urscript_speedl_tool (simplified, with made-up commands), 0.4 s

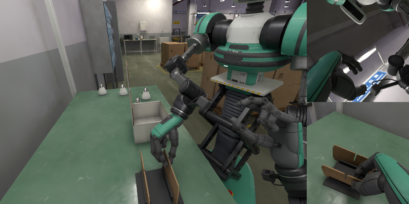R 32 346 314, 8 93 -36, -98 1 -21, 1, tips 15 37 125, 24 53 126, 6 53 126, -10 40 66, -21 39 60. L 201 179 298, -86 -40 33, -52 68 -51, 32, tips 15 -23 125, 23 -70 125, 7 -70 125, -10 -41 66, -21 -39 60. Base. Camera 422, -1 44 90, 100 2 0

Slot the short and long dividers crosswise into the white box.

right: speedl(in_tool([0.032, -0.001, -0.076, 0.09, 0.10, 0.05]), a=5)
right: rq_move(255)
right: set_thumb([0.007, 0.059, -0.025])
right: set_index([-0.007, -0.026, -0.013])
right: set_middle([-0.002, -0.020, -0.013])
right: set_ring([0.001, -0.001, -0.010])
right: set_little([0.002, 0.001, -0.010])
left: speedl(in_tool([-0.004, 0.007, 0.002, -0.01, -0.01, -0.01]), a=5)
left: rq_move(171)
left: set_thumb([0.000, 0.000, 0.000])
left: set_index([0.000, 0.000, 0.000])
left: set_middle([0.000, 0.000, 0.000])
left: set_ring([0.000, 0.000, 0.000])
left: set_little([0.000, 0.000, 0.000])
set_base([0.000, 0.000, 0.000])
